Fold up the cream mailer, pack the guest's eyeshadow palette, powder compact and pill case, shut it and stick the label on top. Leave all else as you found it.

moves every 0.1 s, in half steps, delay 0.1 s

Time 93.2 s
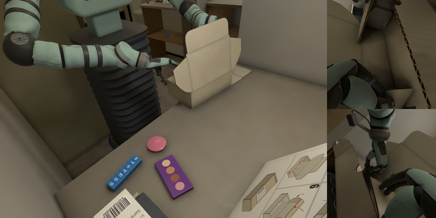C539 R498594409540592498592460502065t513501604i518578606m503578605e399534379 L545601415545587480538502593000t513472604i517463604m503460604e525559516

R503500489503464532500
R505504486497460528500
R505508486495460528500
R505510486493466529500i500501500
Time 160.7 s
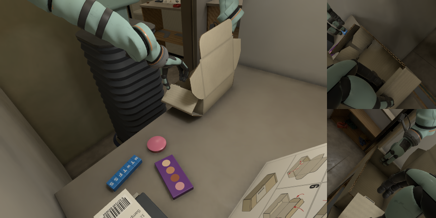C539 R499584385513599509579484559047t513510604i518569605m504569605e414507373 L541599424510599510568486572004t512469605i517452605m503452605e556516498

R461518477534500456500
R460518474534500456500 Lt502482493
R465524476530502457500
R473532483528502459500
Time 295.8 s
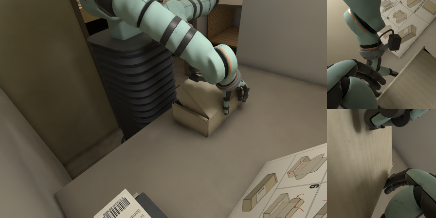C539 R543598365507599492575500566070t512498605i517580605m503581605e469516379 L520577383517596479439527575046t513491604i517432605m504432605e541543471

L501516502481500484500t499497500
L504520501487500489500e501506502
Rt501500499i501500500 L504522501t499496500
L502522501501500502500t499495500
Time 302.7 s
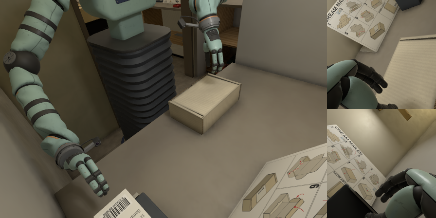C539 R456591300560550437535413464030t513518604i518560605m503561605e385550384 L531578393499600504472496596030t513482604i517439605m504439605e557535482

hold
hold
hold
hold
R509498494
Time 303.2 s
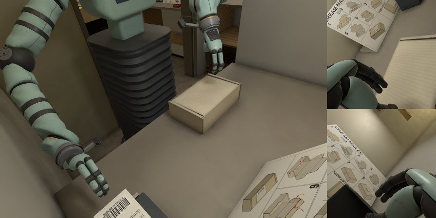C539 R456591300560550438535413464030t513518604i518560605m503561605e385548383 L531578393499600504473496596030t513482604i517439605m504439605e557535482

R519500485
R522498482
R522496482
R520496480
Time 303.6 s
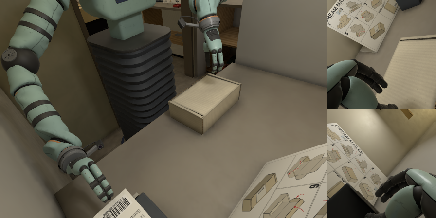C539 R460592297560550438535413464030t513518604i518560605m503561605e391549380 L531578393499600504472496596030t513482604i517439605m504439605e557535482

R519496485
R511496493
R502496499
hold
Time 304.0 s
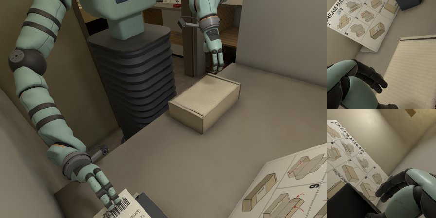C539 R463592293560550438535413464030t513518604i518560605m503561605e396550379 L531578393499600504473496596030t513482604i517439605m504439605e557535482

hold
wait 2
R499494504
hold
hold
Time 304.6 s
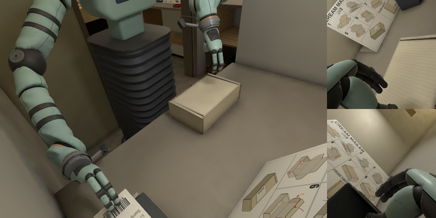C539 R463592293560550438535413464030t513518604i518560605m503561605e395550379 L531578393499600504472496596030t513482604i517439605m504439605e557535482

hold
Rt500504500i500496500m500496500
hold
Ri500496500m500495500
Rt499503500i500496500m500495500
Rt499503500i500496500m500495500
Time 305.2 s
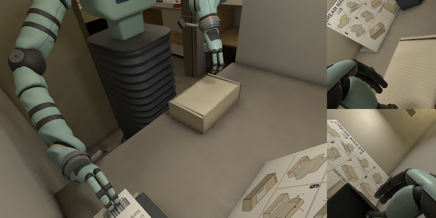C539 R463592293560550438535413464022t513522604i518556605m503556605e395550379 L531578393499600504472496596030t513482604i517439605m504439605e557535482

Ri500496500m500495500
Rt500503500i500496500m500495500
Rt500503500i500496500m500495500
Rt500503500i500496500m500495500
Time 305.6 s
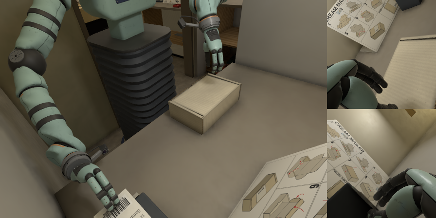C539 R463592293560550438535413464014t512525604i518552605m504550605e395550379 L531578393499600504473496596030t513482604i517439605m504439605e557535482

Rt500503500i500496500m500495500
Rt500504500i500495500m500495500
Ri500495500m500495500
Rt500504500i500495500
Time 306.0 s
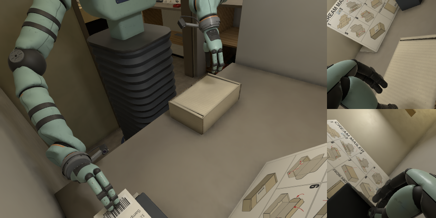C539 R463592293560550438535413464004t513528604i518547605m504544605e395550379 L531578393499600504473496596030t513482604i517439605m504439605e557535482

Rt500504500i500496500m500499500
Rt501509497i499494497m500496498
Rt502519492i499488494m501493496
Rt504527486i498483490m501489493
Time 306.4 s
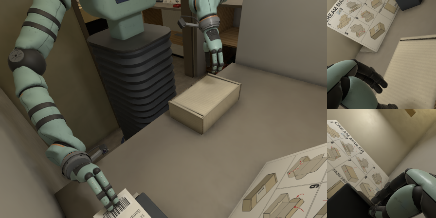C539 R463592293560550438535413464000t513531604i518543605m503544606e395550379 L531578393499600504472496596030t513482604i517439605m504439605e557535482

Rt503525487
R501492504i497484491m500488493
R501478504t503523488
R501458502498500499500
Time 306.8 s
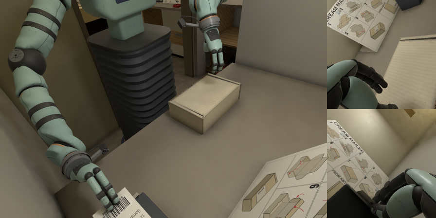C539 R463590293560550437535413464000t512534603i518542604m504542605e394549379 L531578393499600504472496596030t513482604i517439605m504439605e557535482

R499440504495500495500
R500426506491500490500e474476497
R500422506489500489500
R508430514489500490500
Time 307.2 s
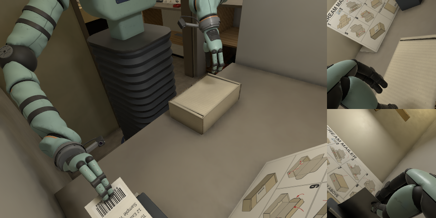C539 R463577293562544435530410468000t513535602i518542604m506542605e388544378 L531578394499600504473496596030t513482604i517439605m504439605e557535482

R518444530492500492500
R530462552494498493500
R545482575495498495500
R553492589
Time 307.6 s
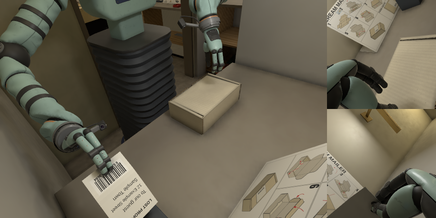C539 R469567301564537433526407473000t513535602i518542604m506542605e383547383 L531578393499600504473496596030t513482604i517439605m504439605e557535482

R554494593e500548539
R554496593498500499500t504521490m498489494e506548538
R554496593497498497500e515550540
R553496591e520550542
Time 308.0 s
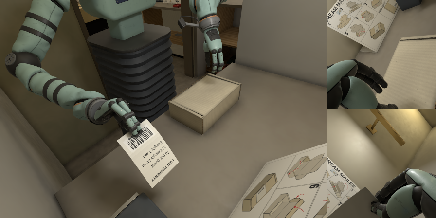C539 R481567322564536432525407474000t513535602i518542604m506542605e384559393 L531578394499600504472496596030t513482604i517439605m504439605e557535482

R553496591498498499500e524548543
R554496593e530548544
R556496593498498499500e535546545
R553496591e539542545
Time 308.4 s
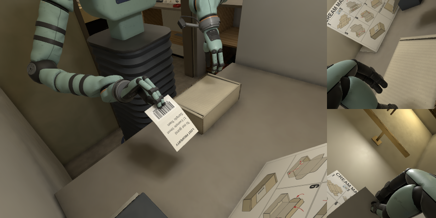C539 R493567341565534432524406475000t513534603i517542604m505542605e390570403 L531578393499600504473496596030t513482604i517439605m504439605e557535482

R553498591498500499500e540538547
R553496591497500497500t504522489m499488493
R554496593
R554498593
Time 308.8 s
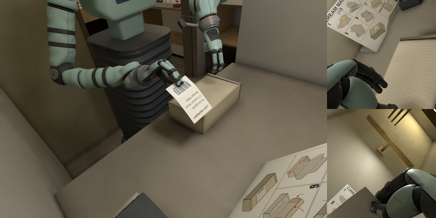C539 R505567361566532432522405477000t513534603i517542604m505541605e400578415 L531578393499600504473496596030t513482604i517439605m504439605e557535482

R553496591498498499500
R543504575m500490494
R528522549
R513524525
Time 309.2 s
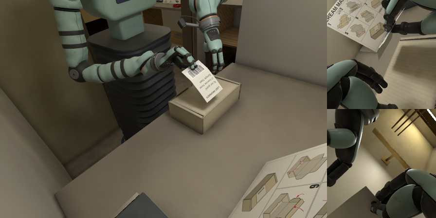C539 R515568379566531432522405478000t513534603i517542604m505541605e408582425 L531578394499600504472496596030t513482604i517439605m504439605e557535482

R503512510m499489493
hold
R498498501500498500500
hold
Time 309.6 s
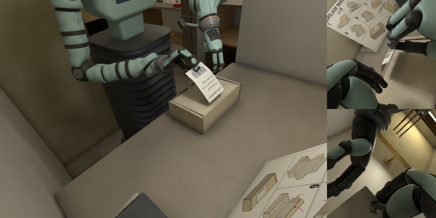C539 R516571381566531432522405478000t513534603i517542604m505541605e408582425 L531578393499600504473496596030t513482604i517439605m504439605e557535482

hold
hold
hold
R498498501
